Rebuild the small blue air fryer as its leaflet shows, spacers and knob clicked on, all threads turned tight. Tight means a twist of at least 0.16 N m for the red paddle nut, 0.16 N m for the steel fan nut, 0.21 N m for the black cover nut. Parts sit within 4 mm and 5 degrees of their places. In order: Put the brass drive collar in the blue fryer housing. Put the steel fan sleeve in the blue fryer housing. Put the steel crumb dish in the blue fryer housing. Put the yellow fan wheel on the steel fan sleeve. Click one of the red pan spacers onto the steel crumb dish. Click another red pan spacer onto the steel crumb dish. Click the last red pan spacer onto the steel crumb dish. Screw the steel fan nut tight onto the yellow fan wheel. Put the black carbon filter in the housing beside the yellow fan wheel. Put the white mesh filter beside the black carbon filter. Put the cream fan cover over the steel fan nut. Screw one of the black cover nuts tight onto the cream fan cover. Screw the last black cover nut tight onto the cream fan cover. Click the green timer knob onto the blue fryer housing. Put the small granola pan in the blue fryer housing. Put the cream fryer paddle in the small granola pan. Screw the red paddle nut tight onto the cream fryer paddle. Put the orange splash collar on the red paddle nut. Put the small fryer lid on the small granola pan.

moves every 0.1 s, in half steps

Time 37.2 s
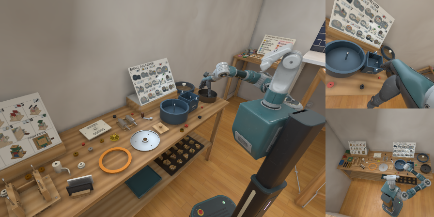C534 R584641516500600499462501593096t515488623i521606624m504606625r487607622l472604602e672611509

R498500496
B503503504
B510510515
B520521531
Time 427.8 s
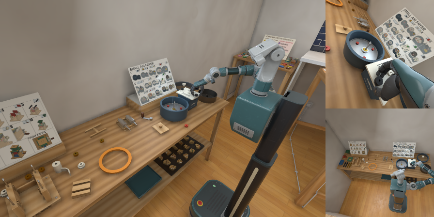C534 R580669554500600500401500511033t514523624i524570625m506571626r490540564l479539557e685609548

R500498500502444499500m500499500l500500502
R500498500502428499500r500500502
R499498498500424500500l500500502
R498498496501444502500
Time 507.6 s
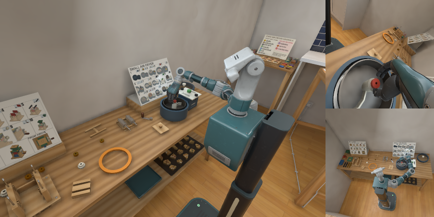C534 R533673532500600500443500418035t513519625i523568625m507570625r490540566l479539559e610631509

R520500479t503505500
R513498473t504506499
R509498485
R509498511t503507499
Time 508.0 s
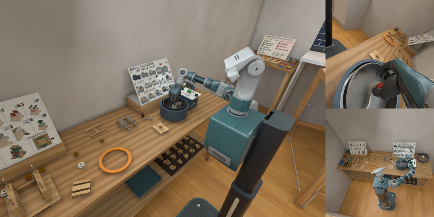C534 R536673528500600500443500418033t516522624i524570625m507570625r490540566l479539559e615632509

R505500528t501505499
R494500522t499500500
R490498508t498498500
Rt498497501
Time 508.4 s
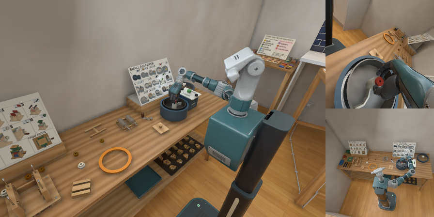C534 R535673533500600500443500418031t516525624i524571625m507570625r490540566l479539559e611631509

R499498498
hold
hold
R499500498t500506500i500495500m500496500
R497500499
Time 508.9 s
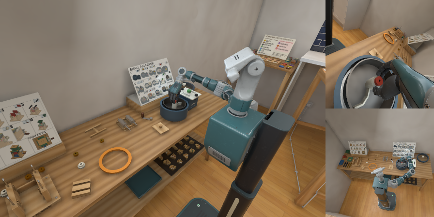C534 R535673533500600500443500418031t515524625i524570625m507570625r490540566l479539559e611631509

R497498499t500506500i500495500m500496500
R499498498500504500500t500505500i500495500m500496500
R499498498500522500500t500500499i500497500m500496500
R501498497500542500500t500502499i500499499m499500500
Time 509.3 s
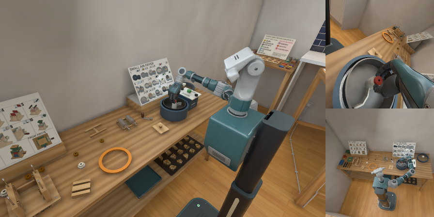C534 R535673534500600500438500421023t515528625i524565626m507566625r490540566l479539559e612632509

R501498497500552500500t501512496i499495498m499496498r500500499l500500499e555502497
R501498497501556502500t502523493i498490497m499491496r500500497l501500497
R499498498501556502500t503528489i498485495m500487494
R499496498500554500500t503526490r500500497
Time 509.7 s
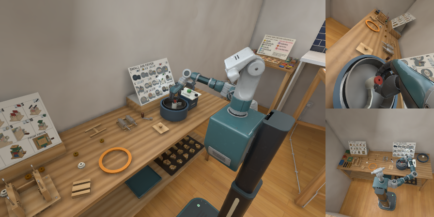C534 R535673534500600500413500451019t515531624i524565625m506565625r490540564l479539557e624632508

R499498498500554500500t502522492i498487496m500489496r500500497l501501497
R499496498501554502500t502517495i497489497m500492497e543490493
R499496498501556502500t502519494r500500497
R499496498498556501500t502518494r500500497l500500498
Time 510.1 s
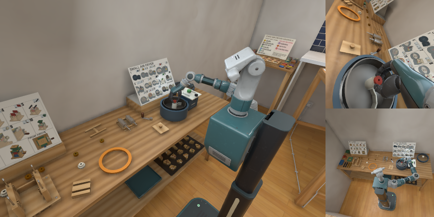C534 R535673534500600500401500489019t515531624i525564625m506564625r490540561l480540554e633630507

R499498498498554501500t502521493i497488496m499491496l500500498
R497498499500554500500t503524492i497487496m499490496r500501497l500500498
R497496499502556499500t503526490i497486495m499489495l500501498
R498496501501556502500
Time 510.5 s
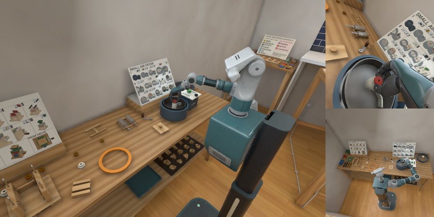C534 R535673533501600499404501528018t515530624i524564625m505563624r491541557l479540552e637629506

R500496500501556502500r499501499
R500496500500556500500m501491496l500501500e493494503
R498498501500556500500
R498496501502554499500r500501499
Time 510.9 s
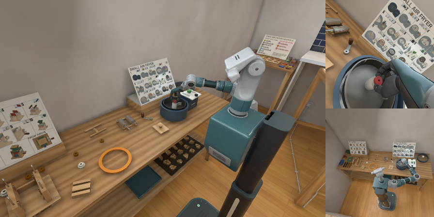C534 R535673533500600499423500563018t515530624i524563625m506563624r490542557l478541551e636628506

R500496500501554497500
R500498500499556498500
R500498500500556500500
R500498500502552499500
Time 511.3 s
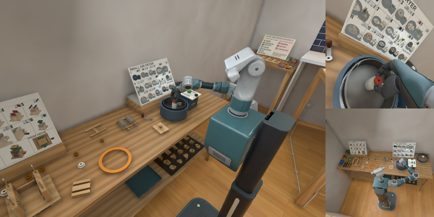C534 R535673533499600499453501588018t514530624i524563625m506563624r490542556l478542551e630630507

R500496500502534499500
hold
hold
R500496500499502498500t505527489
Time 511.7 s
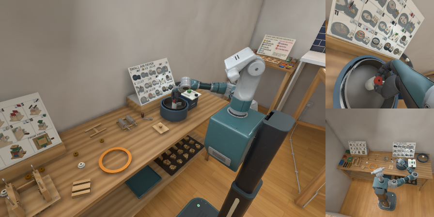C534 R535673533499600500466500594018t514530624i524563625m506563624r490542556l478542551e627631508

hold
hold
R501498497500500500500
hold
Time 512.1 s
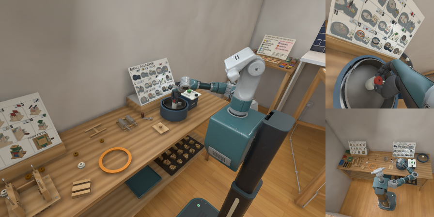C534 R535673533499600499467501594018t514531624i524563625m506564624r490542556l478542551e627631508

R499498498
hold
R501498497500500500500
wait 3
Rt505525490
Rt503512496i499493498m500495498
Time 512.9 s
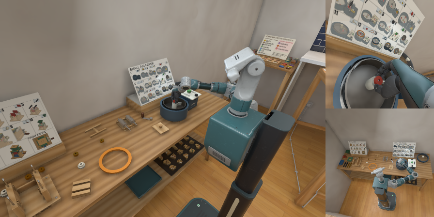C534 R535673533499600499467501594018t514531624i524564625m506564624r490542556l478542551e627631508

Rt500499500i500501500m500500501
Rm500501500
R498498496t500499500i500502500m500502500
Rt500499500i500502500m500503500
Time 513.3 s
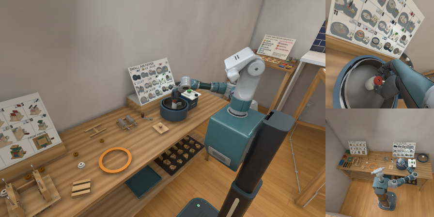C534 R535673533499600499467501594023t514528624i525566625m506565625r490542556l478542551e627631508

Rt500498500i500503500m500504500
Rt500497500i500503500m500504500
Rm500502500
Rt500497500i499501500r500500503l500499502
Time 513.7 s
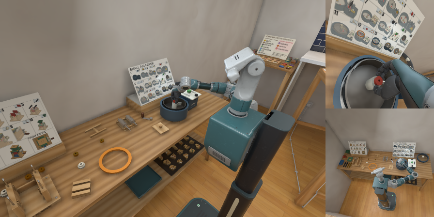C534 R535673533499600499467501594029t514526624i525569625m506570625r490542556l478542551e627631508

Rt501498500r500499504l500498505
R501498497502474499500r500498507l500499504
R500498500504436498500r500500504
R501498502502410499500r500500503l501499503
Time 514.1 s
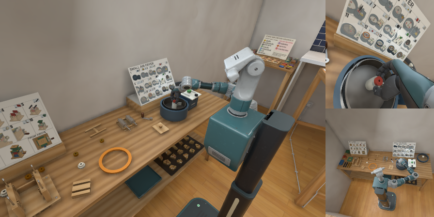C534 R535673533500600500448501585031t515524624i524569625m506570625r490541562l478540556e631630507

R503498501501402502500r500500502
R500498500501404502500r500500502l501499503
R499498498503408503500r500500502
R499498498501412502500r500500502
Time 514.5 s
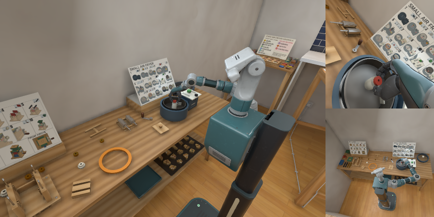C534 R535673534501600500406501533031t515524624i524569625m506570625r490541565l479539559e637629506

R499496498501410502500r500499501l500500501
R499498498501408502500r500499501e458510508
R498498496501404502500
R498498496501400502500
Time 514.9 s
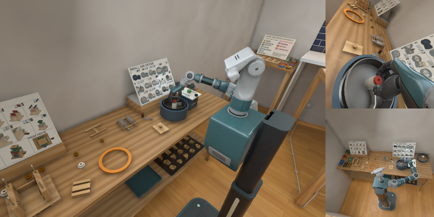C534 R535673534500600500405499468031t515524624i524569625m506570625r490540566l479539559e629631507

R498498496501398502500
R500500496503406501500
R500498494502440499500
R502498495501476497500
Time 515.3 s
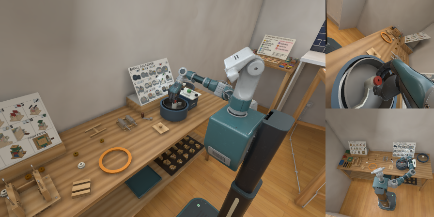C534 R534673534498600499441498419031t515524624i524569625m506570625r490540566l479539560e611632509

hold
hold
hold
hold
Rt500504500i500495500m500496500
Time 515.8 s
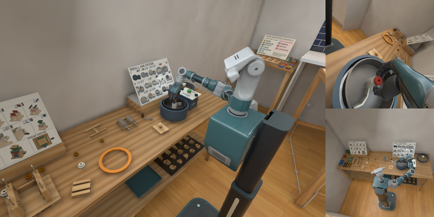C534 R535673534499600499443499418031t515524624i524569625m506570625r490540566l479539560e611632509

Re498494501
R498500496i500495500
Rt500503501i500499500m500496501
Rt500503501m500496501
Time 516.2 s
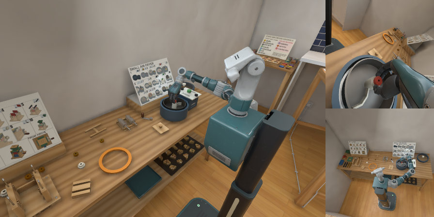C534 R534673534499600499443499418023t515527624i524565626m506565625r490540566l479539560e611631509

Rt500498500i500501500m500496500
Rt500502499i500498499m500499499
Rt501512496i499493498m500495497r500500499l500500499
Rt502523493i498489497m500491496r500500497l501500497
Rt502521494
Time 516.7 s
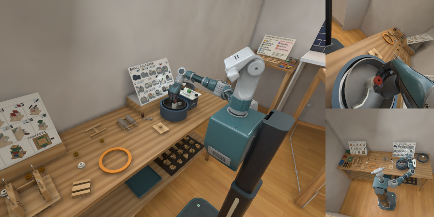C534 R534673534499600499443499418019t515530624i524565625m506562625r490540564l479539558e611631509

Rr500500497
Ri499489497m499491497r500500497l501500497
R500498496500512500500t502520494
R501498497500532500500t502521493m499490496r500500497
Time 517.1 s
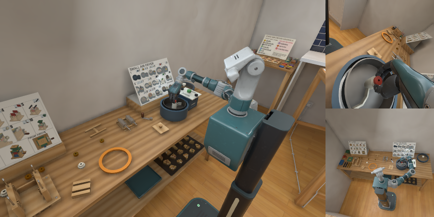C534 R534673534499600499438499422018t514530624i524564625m506562625r490540561l480539555e612631509

R501498497500548500500m500491496r500500497l500500498
R501496497500554500500t503522493
R501498497498556501500t504523492i498488496m500490495r500501497l500501498
R501498497498556501500t505526491i497487496m500488495e552492496
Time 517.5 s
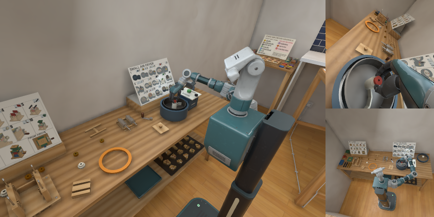C534 R535673534499600499413499451018t514530624i525564625m506562625r491540558l479539552e622632508

R500496496500556500500t505527490l500501499
R500496496500554500500i497486496r499501499l500501499
R500496496498554501500i498486495m499488494
R498496496498554501500
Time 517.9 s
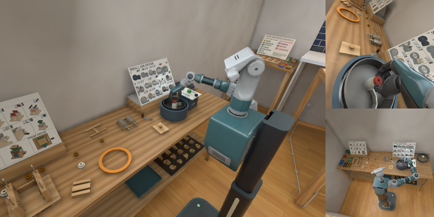C534 R535673534499600498401499489018t514530624i524564625m507562625r490541557l479541551e632630507

R498496496500554500500r500501499l500501499
R498496496500556500500
R498496496500556500500
R498496496500554500500
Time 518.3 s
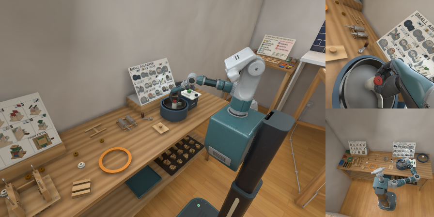C534 R535673534499600499404500528018t512530624i524563625m506562625r490542556l478542551e637629506

R499496498500554500500t507527489m499488495r500501500
R499496498498556501500
R499496498498556501500
R499496498500556500500t511527490
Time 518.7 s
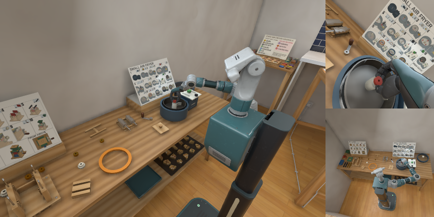C534 R535673533498600499422500563017t509530624i525562625m506563625r490543556l478542551e637629506

R499496498500550500500e481498506
R499496498500536500500t514527489
R497496497499524498500
R497496497499520498500t515528489
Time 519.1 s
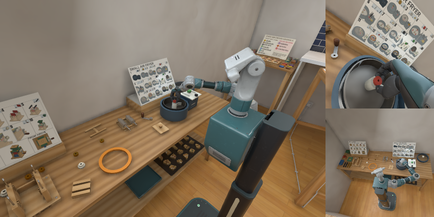C534 R535673534498600499439500579016t509531623i525562625m505560624r490543556l478542551e634629507

R497496497499520498500
R498498496500494500500t517528489i496487495
hold
R498498496500492500500t518528489m500492496
